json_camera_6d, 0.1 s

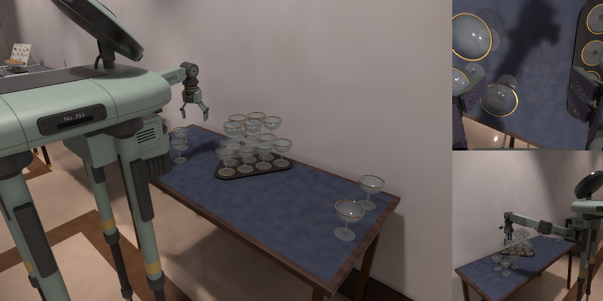R -158 -166 1497, 6 84 53, 97 9 -24, 106. Base. Camera 714, -3 -90 -44
{"arm": {"position": [-0.158, -0.166, 1.497], "rotation": [0.250, -0.528, 0.811, 0.966, 0.085, -0.243], "gripper": 0.106}, "base": [0.000, 0.000, 0.000]}

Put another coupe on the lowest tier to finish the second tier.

{"arm": {"position": [-0.191, -0.161, 1.535], "rotation": [0.130, -0.559, 0.819, 0.990, 0.034, -0.135], "gripper": 0.106}, "base": [0.000, 0.000, 0.000]}
